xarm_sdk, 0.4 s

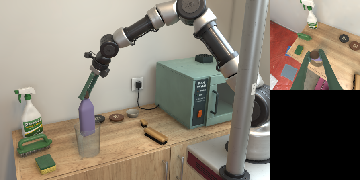R 560 447 294, 38 32 -87, 64 -77 -1, 28. Camera -530 727 719, 85 -41 -34, -43 -90 0
arm.set_servo_cartesian([559.9, 447.1, 294.2, -179.6, -30.0, 39.6])
arm.set_gripper_position(245)

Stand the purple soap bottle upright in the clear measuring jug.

arm.set_servo_cartesian([559.5, 446.0, 225.5, -179.4, -29.8, 39.5])
arm.set_gripper_position(0)
